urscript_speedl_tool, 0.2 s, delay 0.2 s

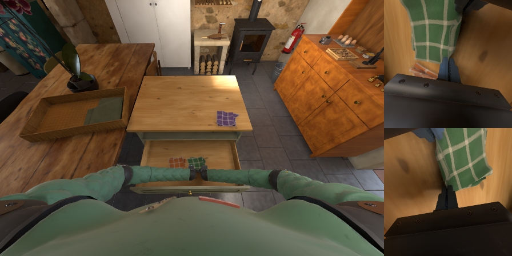R 100 1209 363, -4 91 42, 0 -42 91, 2. L -4 1209 365, 4 91 42, -1 42 -91, 4. Base. Head 0 55. Camera 1601, 0 82 57, 100 0 0

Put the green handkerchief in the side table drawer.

speedl(in_tool([-0.002, 0.012, 0.002, 0.00, 0.00, 0.00]), a=5) # right
rq_move(194) # right
speedl(in_tool([-0.003, -0.014, -0.002, 0.04, 0.00, 0.00]), a=5) # left
rq_move(196) # left
set_base([0.000, 0.000, 0.00])
set_head([0.00, 0.00])
